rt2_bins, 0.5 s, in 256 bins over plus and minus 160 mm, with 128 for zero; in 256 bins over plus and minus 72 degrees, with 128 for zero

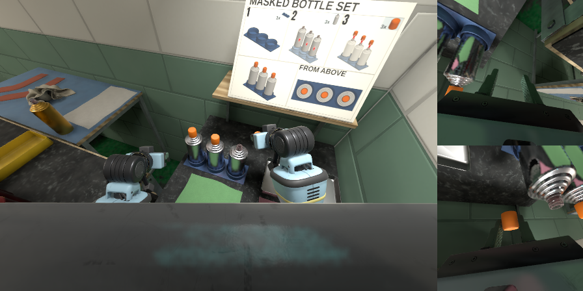R 474 -152 206, 71 15 -69, -22 98 -1, 32. L 422 235 155, 70 0 -72, 0 100 0, 50. Base. Camera 85 0 637, 63 0 -78, 0 -100 0

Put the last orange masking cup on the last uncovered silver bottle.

0 99 184 146 129 128 150 192 128 128 128 128 128 128 140 128 128 128
